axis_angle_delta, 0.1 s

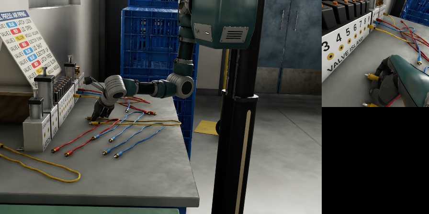R 464 -205 -3, 40 -12 -91, -30 -96 0, 2, tips 18 34 105, 18 58 107, 6 44 70, -10 40 62, -21 40 56. Base. Camera 758 1225 492, -37 -89 -28, -93 37 5

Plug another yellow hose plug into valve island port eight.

position: -0.1 0.0 1.7; rotation: -0.31 -0.95 0.00 2.2; gripper: 0.0; thumb: 0.0 0.2 -0.1; index: 0.1 -0.3 -0.2; middle: 0.0 0.0 -0.3; ring: 0.0 0.0 -0.3; little: 0.1 0.1 -0.1
base: 0.0 0.0 0.0
